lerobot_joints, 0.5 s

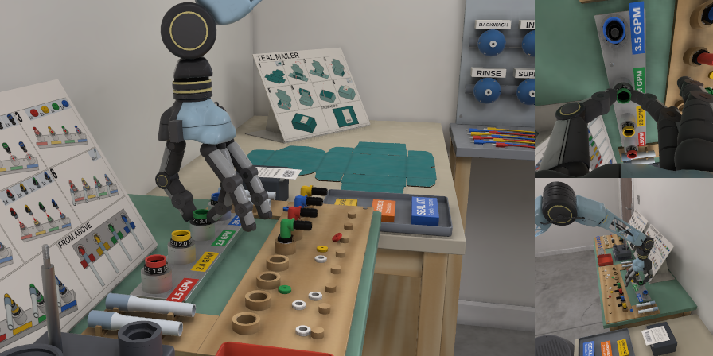R joints 37 61 30 77 -32 53 -148, 808 -258 53, -4 4 -100, -86 52 5, 19, tips 0 -23 175, 30 96 176, 0 19 177, -30 95 176. Torso joints 602. Camera 844 692 375, -14 -95 -28, -99 15 0
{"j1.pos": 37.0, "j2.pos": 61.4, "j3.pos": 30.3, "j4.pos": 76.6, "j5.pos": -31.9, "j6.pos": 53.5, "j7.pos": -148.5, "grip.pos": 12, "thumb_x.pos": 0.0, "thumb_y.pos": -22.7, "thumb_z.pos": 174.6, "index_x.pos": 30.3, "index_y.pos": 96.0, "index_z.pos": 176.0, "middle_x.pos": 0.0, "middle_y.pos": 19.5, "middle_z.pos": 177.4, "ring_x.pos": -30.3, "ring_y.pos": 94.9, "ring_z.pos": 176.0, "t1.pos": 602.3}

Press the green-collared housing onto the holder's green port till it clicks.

{"j1.pos": 36.5, "j2.pos": 63.2, "j3.pos": 29.7, "j4.pos": 75.8, "j5.pos": -32.4, "j6.pos": 52.6, "j7.pos": -148.5, "grip.pos": 3, "thumb_x.pos": 0.0, "thumb_y.pos": 7.4, "thumb_z.pos": 159.8, "index_x.pos": 30.3, "index_y.pos": 95.6, "index_z.pos": 176.2, "middle_x.pos": 0.0, "middle_y.pos": -26.1, "middle_z.pos": 149.9, "ring_x.pos": -30.3, "ring_y.pos": 95.0, "ring_z.pos": 175.9, "t1.pos": 601.1}
